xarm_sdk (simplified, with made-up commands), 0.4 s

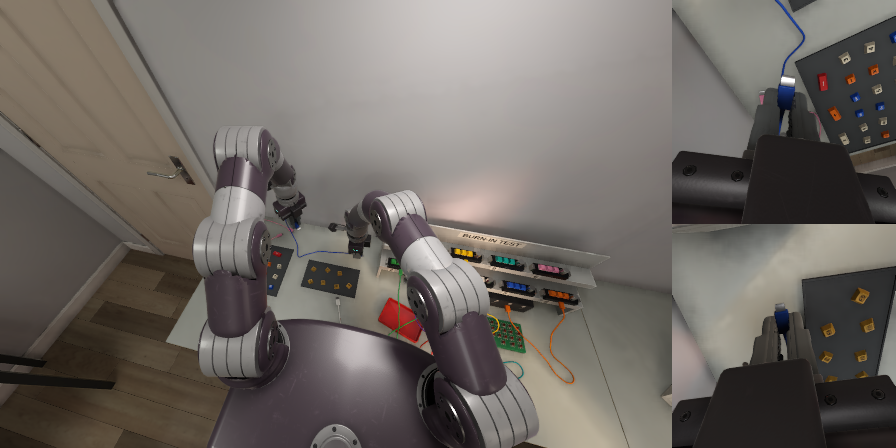R 473 40 91, 1 -7 -100, -100 -4 -1, 11. L 488 277 194, -1 -2 -100, -81 59 -1, 14. Base. Camera 15 18 904, 57 13 -81, 22 -98 0
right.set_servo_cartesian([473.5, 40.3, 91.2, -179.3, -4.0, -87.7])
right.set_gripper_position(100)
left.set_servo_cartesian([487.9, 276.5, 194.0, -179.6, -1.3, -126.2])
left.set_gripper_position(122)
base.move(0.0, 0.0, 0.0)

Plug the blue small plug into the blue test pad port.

right.set_servo_cartesian([454.2, 55.8, 191.7, -180.0, -4.3, -71.9])
right.set_gripper_position(3)
left.set_servo_cartesian([480.9, 273.9, 237.8, -179.3, -1.8, -114.6])
left.set_gripper_position(0)
